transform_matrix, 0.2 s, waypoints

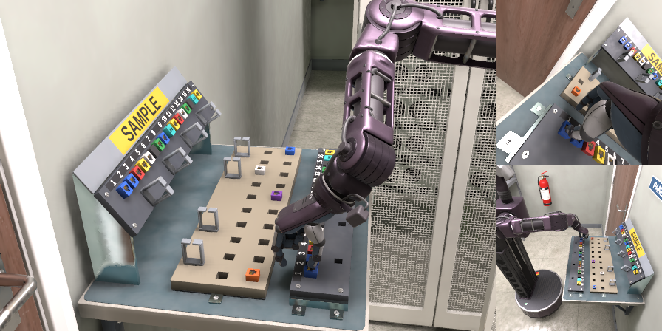R 490 91 47, -1 1 -100, 100 3 -1, 19, tips 12 17 104, 13 61 106, 6 36 62, -8 34 55, -18 33 50. Base. Camera 380 789 597, 22 -85 -47, -97 -23 -5
matrix: -0.026 1.000 -0.009 0.490 1.000 0.026 0.008 0.091 0.009 -0.008 -1.000 0.047; gripper: 0.019; thumb: 0.012 0.017 0.104; index: 0.013 0.061 0.106; middle: 0.006 0.036 0.062; ring: -0.008 0.034 0.055; little: -0.018 0.033 0.050
base: 0.000 0.000 0.000

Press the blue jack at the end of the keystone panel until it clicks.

matrix: -0.026 1.000 -0.002 0.490 1.000 0.026 0.001 0.090 0.001 -0.002 -1.000 0.034; gripper: 0.016; thumb: 0.014 0.019 0.104; middle: 0.005 0.036 0.062; little: -0.018 0.033 0.049
